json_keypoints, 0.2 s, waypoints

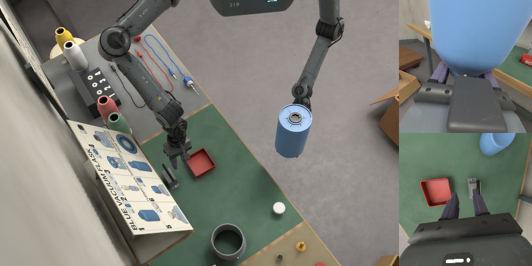R 525 -327 143, 24 -6 -97, 53 -83 18, 34. L 461 108 34, 92 -39 0, -39 -92 0, 67. Camera 1210 -149 1627, -48 -6 -88, 5 100 -9
{"right": {"points": [496.4, -319.8, 259.8, 510.6, -304.9, 138.5, 539.1, -349.4, 148.3]}, "left": {"points": [350.0, 154.5, 33.8, 443.9, 67.9, 34.3, 477.6, 148.5, 34.2]}}

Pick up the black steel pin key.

{"right": {"points": [526.8, -369.0, 225.9, 518.7, -352.4, 104.3, 545.2, -398.9, 108.1]}, "left": {"points": [350.7, 155.4, 35.1, 445.8, 72.2, 35.4, 476.6, 145.0, 35.0]}}
